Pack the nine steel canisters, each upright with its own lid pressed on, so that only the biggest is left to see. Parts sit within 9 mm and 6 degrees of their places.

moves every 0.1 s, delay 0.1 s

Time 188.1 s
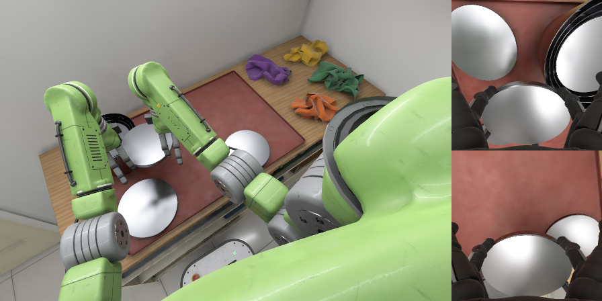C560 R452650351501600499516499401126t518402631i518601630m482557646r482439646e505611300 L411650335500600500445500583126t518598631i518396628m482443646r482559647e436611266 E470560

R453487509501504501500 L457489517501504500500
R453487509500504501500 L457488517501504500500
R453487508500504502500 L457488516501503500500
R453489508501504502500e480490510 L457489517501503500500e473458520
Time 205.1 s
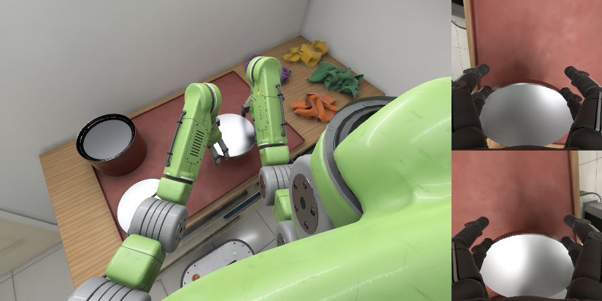C560 R524660370501600500530500405108t518438647i518562646m482564646r482436646e534621297 L482660346500600500433500574109t518563647i518438647m482436646r482564647e465615272 E470560

R451491493500502501500r500512502 L454489500500503500500r500487502
R450491493500502501500m500494501e491499504 L454490499500503500500m500509502r500487502e480491499
R450491494500502501500 L454490500500503500500
R451491494499502502500m500493501r500513502 L455490500500503500500r500487502
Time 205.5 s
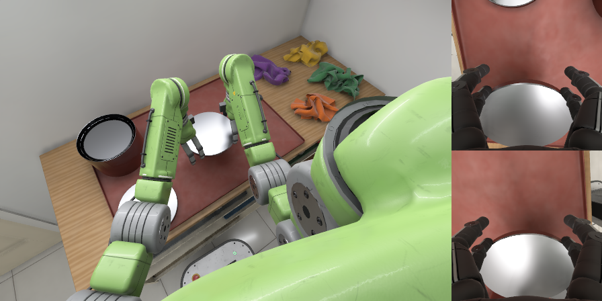C560 R507658368502600501527500404108t518438647i518562646m482564646r482436646e529621298 L465658346500600500436500577109t518563647i518438647m482436646r482563647e458614271 E470560

R451492493499502502500m500493502 L455491499500503500500m500510501r500486502
R451491493500502501500r500513503 L455490499500503499500
R450490493500502501500 L454490499500503499500
R450490493500502501500m500492502r500513502 L454490500500503500500m500510502
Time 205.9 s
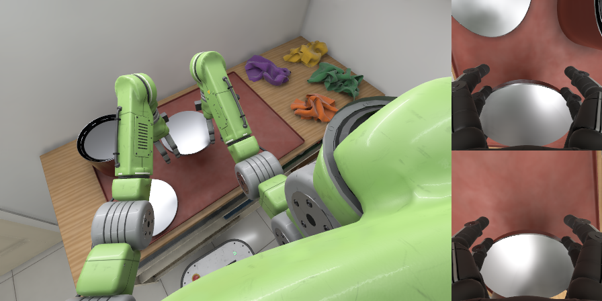C560 R486655367502600500523500403108t518438647i518562646m482564646r482437647e520618303 L442655346500600500439500579109t518563647i518438647m482436646r482563647e448611271 E470560

R450490493500502502500r500513502 L455490500501503500500m500511502
R451491493500502502500m500491502 L455490500501503500500r500485501
R451490493500502502500 L455490500500503500500
R451490493500502501500r500514502 L455491500500503500500m500512502
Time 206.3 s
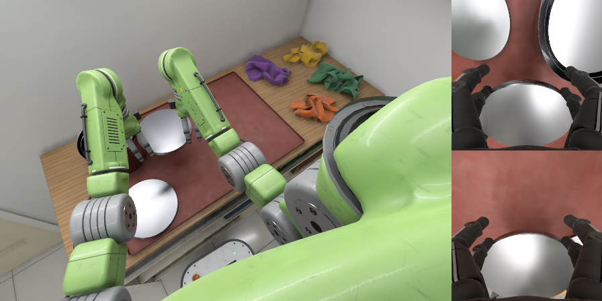C560 R467651365501600500519500402108t518438647i518562646m482564647r482437647e510615307 L422651346500600500442500582109t518563647i518438647m482436646r482563646e440607273 E470560

R451490493500502501500m500491501 L456491499500503499500
R451490493500502501500 L456491499500503499500r500485502
R451490493500502502500m500490501 L456491500501503500500m500513502
R452490493500502502500r500514501 L456490500501504500500r500484502
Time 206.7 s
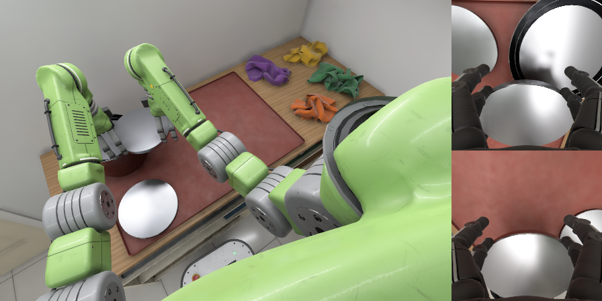C560 R450649364502600500515499401108t518438647i518562646m482564646r482437647e501612310 L405649346500600500445501583109t518563647i518438647m482436646r482564646e433603275 E470560

R452489493501502502500 L456490499
R452489493501502501500m500490502 L457491500500503500500m500513502
R452491493500502501500m500489502 L457493500500504500500r500483503
R454495493500503502500 L459496500501504500500
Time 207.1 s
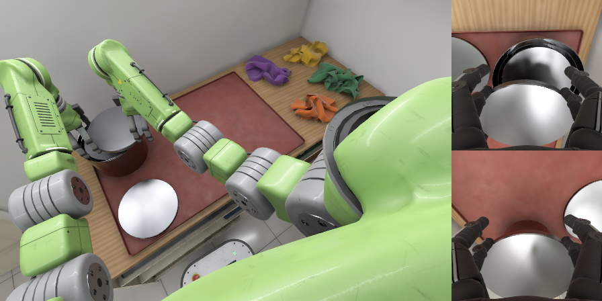C560 R430646362502600500512500401108t518438647i518562646m482564646r482437646e488605313 L385645347500600499448501586109t518563647i518438647m482437646r482564646e423596279 E470560

R464505494 L469507500501503500500m500513502
R476514495m500488502 L481516500m500513502r500482503
R488514497r500514502 L494516499
R496509498 L502510500
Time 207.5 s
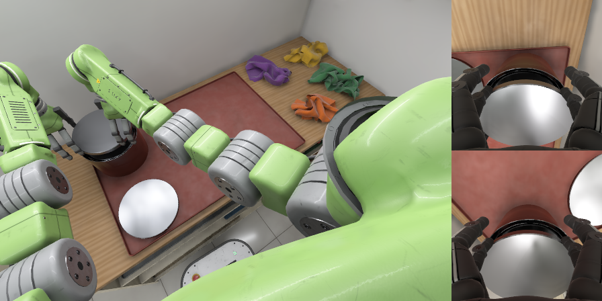C560 R418651361502600499509499400108t518438647i518562646m482563646r482437646e479596314 L372650347500600500451500587109t518562647i518438647m482437646r482564646e414592281 E470560

R500503497m500488502 L506505499r500481503
R500499497 L506501499m500514502
Lr500481502
Rm500487502
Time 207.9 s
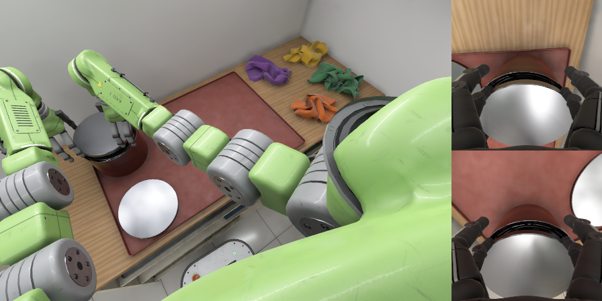C560 R417653361501600500509500400108t518438647i518562646m482563646r482437646e478597314 L371652346500600500451500587109t518562647i518438647m482437646r482564647e414593281 E470560

L504499500
Lr500480502
hold
Rm500487502
R500498496 L507501498
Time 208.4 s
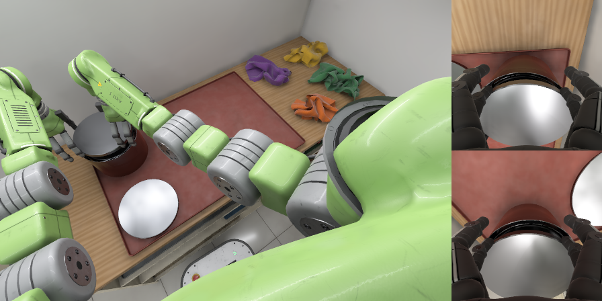C560 R417653361501600500509500400108t518438647i518562646m482563646r482437646e479597314 L371652347500600500451500587109t518562647i518438647m482437646r482563647e414593281 E470560

R502501494m500486502 L508504496
R502504494 L508506496r500480502
R501506496r500515503 L507508498m500515502
R499504498 L506506499
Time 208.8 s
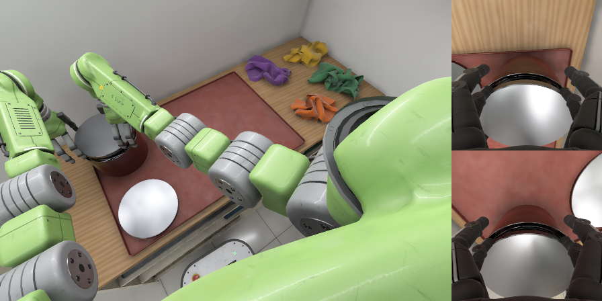C560 R418655360501600500509500400108t518438647i518562646m482563646r482437646e480599313 L372654346499600500451500587109t518562647i518438647m482437646r482563647e414596280 E470560

R499501498 L505503500
Lr500479502
hold
Rr500516502
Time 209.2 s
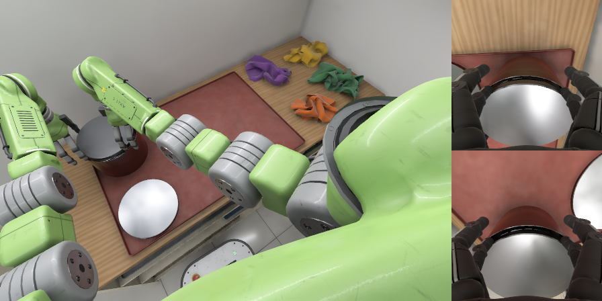C560 R418656360501600500509500400108t518438647i518562646m482562646r482437647e480600313 L372656345500600500451500587109t518562647i518438647m482437646r482563647e415596280 E470560

R501496498 L504498499
R503496499m500486503 L502498498
R505497500r500516502 L500499498
R506498501 L498499498r500482501
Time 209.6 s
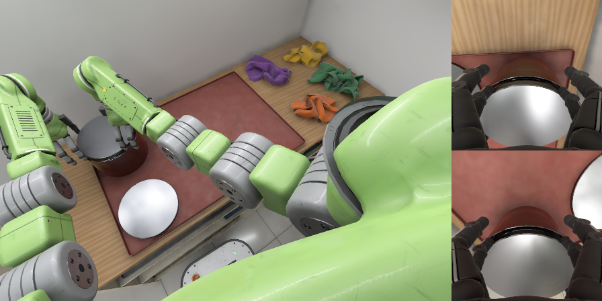C560 R419656360500600500509500400108t518438647i518562646m482562647r482438647e480600313 L371656345500600500451500587109t518562647i518438647m482440647r482558647e414596280 E470560

R507496501 L497497497r500486501
R508493501m500491501r500511501 L496494496m500507501r500491500
R510491501m500497500r500498500 L498491497m500501500r500497500
R513492501m500507498r500489498 L503490500m500491499r500511499
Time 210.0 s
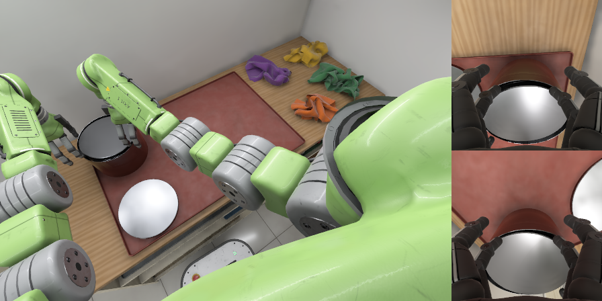C560 R422654361500600500510500400108t518438647i518562646m482550649r482451649e482603313 L369654345500600500451500587108t518562647i518438647m482451648r482545648e413594280 E470560

R520494504m500511498r500487498 L513492505m500488498r500516499
R530497507m500510498 L524495511m500490499r500514499
R539498509 L532498516m500494499r500508499
R543499509m500503499 L536499518r500504499
